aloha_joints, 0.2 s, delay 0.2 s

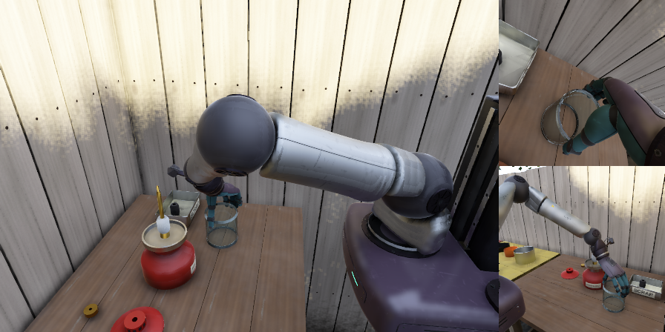R joints -24 68 -58 101 26 36 75, 460 -246 913, 0 0 -100, -31 -95 0, 96, tips 15 -10 123, 21 101 125, 4 101 125, -12 102 121, -28 96 106. Torso joints 769. Base. Camera 311 483 1457, 8 -88 -46, -100 -9 1
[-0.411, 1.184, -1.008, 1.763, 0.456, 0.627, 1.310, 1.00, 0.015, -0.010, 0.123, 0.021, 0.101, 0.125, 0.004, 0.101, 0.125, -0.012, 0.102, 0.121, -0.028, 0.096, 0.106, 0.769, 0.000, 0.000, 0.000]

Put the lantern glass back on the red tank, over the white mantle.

[-0.406, 1.204, -1.006, 1.747, 0.463, 0.645, 1.335, 0.85, 0.016, -0.003, 0.125, 0.021, 0.094, 0.127, 0.004, 0.099, 0.125, -0.012, 0.093, 0.121, -0.028, 0.095, 0.107, 0.769, 0.000, 0.000, 0.000]
